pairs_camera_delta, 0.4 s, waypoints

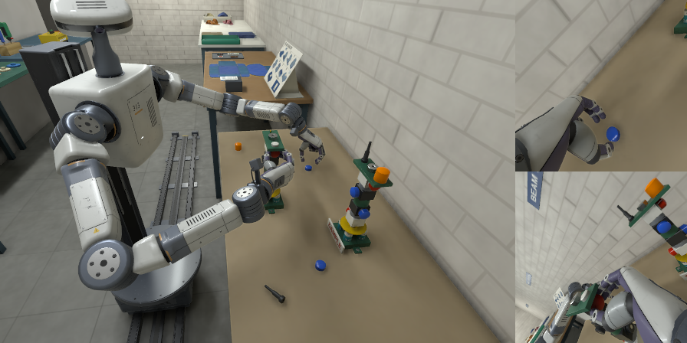R 55 -53 809, -14 -59 79, 99 -6 13, 22, tips 15 26 124, 23 64 125, 6 63 125, -10 42 56, -22 42 51. L 225 -50 1135, -2 81 59, -99 -9 8, 44, tips 15 -17 124, 24 -76 125, 6 -77 125, -10 -40 66, -22 -39 60. Base. Camera 669, 3 -81 -59

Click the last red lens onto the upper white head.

R: position x=-2 y=-6 z=+9 grip=-15 thumb thumb_x=+1 thumb_y=+20 thumb_z=-6 index index_x=-1 index_y=-9 index_z=-3 middle middle_x=+0 middle_y=-10 middle_z=-4 ring ring_x=+0 ring_y=+0 ring_z=+0 little little_x=+0 little_y=+1 little_z=+0 | L: position x=+0 y=+0 z=+0 grip=+1 thumb thumb_x=+0 thumb_y=+0 thumb_z=+0 middle middle_x=+0 middle_y=+0 middle_z=+0 ring ring_x=+0 ring_y=+0 ring_z=+0 little little_x=+1 little_y=+0 little_z=-1
